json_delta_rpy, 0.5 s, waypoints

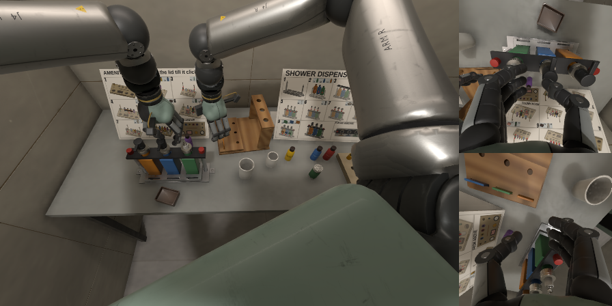R 549 -180 167, -1 0 -100, -100 -8 1, 45, tips 0 -32 145, 23 30 146, 0 30 146, -23 30 147. L 540 -17 227, 1 0 -100, 40 92 0, 25, tips 0 20 143, 23 -22 147, 0 -23 147, -23 -22 147. Base. Head -26 55. Camera 121 -34 667, 51 -25 -82, -43 -90 0

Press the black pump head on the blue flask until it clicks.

{"right": {"position": {"x": -0.3, "y": 0.7, "z": 0.0}, "rotation": {"roll": -0.1, "pitch": 0.0, "yaw": 0.0}, "thumb": {"thumb_x": 0.0, "thumb_y": 0.4, "thumb_z": -0.1}, "index": {"index_x": 0.0, "index_y": -0.1, "index_z": 0.1}, "middle": {"middle_x": 0.0, "middle_y": 0.1, "middle_z": 0.0}, "ring": {"ring_x": 0.0, "ring_y": 0.3, "ring_z": -0.5}}, "left": {"position": {"x": -0.3, "y": 2.3, "z": -11.0}, "rotation": {"roll": 0.1, "pitch": 0.3, "yaw": 0.0}, "grip": 0.27, "thumb": {"thumb_x": 0.0, "thumb_y": 10.2, "thumb_z": 2.8}, "index": {"index_x": 0.0, "index_y": -0.5, "index_z": 0.4}, "middle": {"middle_x": 0.0, "middle_y": -0.7, "middle_z": 0.5}, "ring": {"ring_x": 0.0, "ring_y": -0.5, "ring_z": 0.5}}, "base": {"forward": 0.0, "left": 0.1, "turn_left": 0.0}}
